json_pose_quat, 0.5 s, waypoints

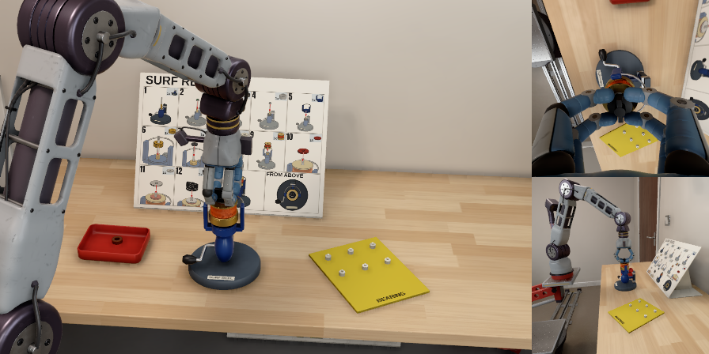R 765 -256 162, 1 1 -100, 100 -9 1, 11, tips 18 -15 129, 18 12 130, -18 12 129, -18 -12 130. Camera -517 -414 952, 87 5 -50, 7 -100 1
{"arm": {"position": [0.765, -0.256, 0.162], "rotation": [0.000, 0.738, 0.675, 0.004], "gripper": 0.011, "thumb": [0.018, -0.015, 0.129], "index": [0.018, 0.012, 0.130], "middle": [-0.018, 0.012, 0.129], "ring": [-0.018, -0.012, 0.130]}}

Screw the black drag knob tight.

{"arm": {"position": [0.765, -0.256, 0.163], "rotation": [-0.003, 0.990, 0.142, 0.004], "gripper": 0.000, "thumb": [0.018, -0.012, 0.128], "index": [0.018, 0.007, 0.127], "middle": [-0.018, 0.007, 0.126], "ring": [-0.018, -0.006, 0.126]}}
